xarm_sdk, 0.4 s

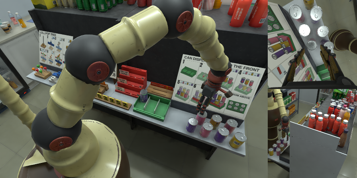R 677 -207 1011, 0 1 -100, -100 6 0, 64. Base. Camera 39 -335 1702, 48 54 -69, 70 -71 -6
arm.set_servo_cartesian([676.5, -207.4, 1010.7, 179.8, 0.3, -93.5])
arm.set_gripper_position(410)
base.move(0.0, 0.0, 0.0)

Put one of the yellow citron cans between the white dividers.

arm.set_servo_cartesian([698.9, -285.7, 1005.0, 179.9, 0.2, -74.0])
